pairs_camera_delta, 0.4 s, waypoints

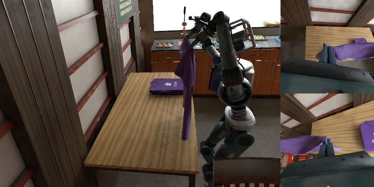R 354 -416 1661, -65 75 9, -2 -14 99, 3. L 268 -250 1189, -60 53 61, 41 -45 79, 4. Base. Camera 1811, -7 -88 -46

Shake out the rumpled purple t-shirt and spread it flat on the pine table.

R: position x=-2 y=+39 z=+28 rotation rx=+2.0 ry=+1.6 rz=-2.6 grip=-3 | L: position x=-1 y=+39 z=+29 rotation rx=-1.1 ry=+1.4 rz=-2.7 grip=-4
